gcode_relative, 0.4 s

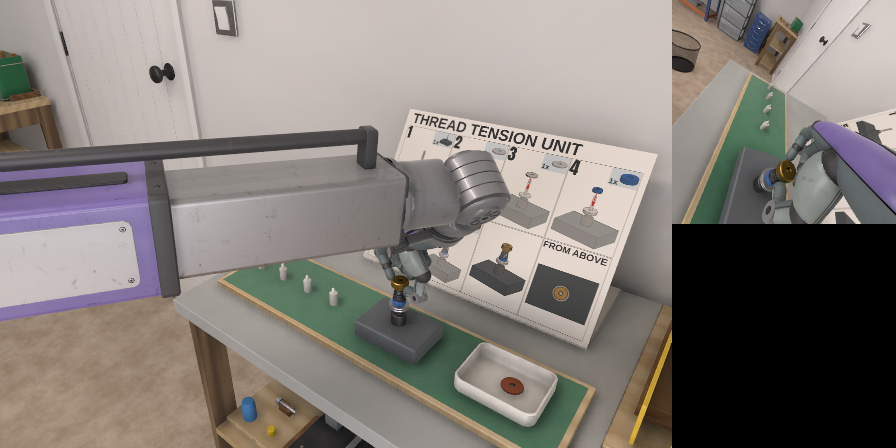R 695 -137 99, 1 -1 -100, 26 97 -1, 15, tips 17 24 104, 17 71 105, 6 36 87, -9 31 78, -18 32 70. Base. Camera 239 -523 531, 58 66 -48, 74 -67 -3

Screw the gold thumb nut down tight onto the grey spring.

G91 G1 X0.6 Y1.2 Z0.2 A0.2 B0.0 C32.7 S7.0
M100 (thumb) 0.0 4.9 0.0
M100 (index) 0.8 -6.0 -0.8
